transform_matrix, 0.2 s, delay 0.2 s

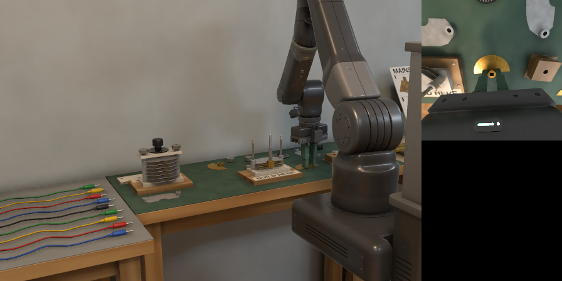R 488 -139 16, 0 0 -100, 10 -99 0, 18. Base. Camera -826 749 494, 89 -38 -25, -40 -92 -3
matrix: 0.995 0.104 -0.004 0.488 0.104 -0.995 0.001 -0.139 -0.003 -0.001 -1.000 0.016; gripper: 0.018
base: 0.000 0.000 0.000

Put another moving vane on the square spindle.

matrix: 0.995 0.104 -0.002 0.488 0.104 -0.995 0.000 -0.138 -0.002 0.000 -1.000 0.066; gripper: 0.000
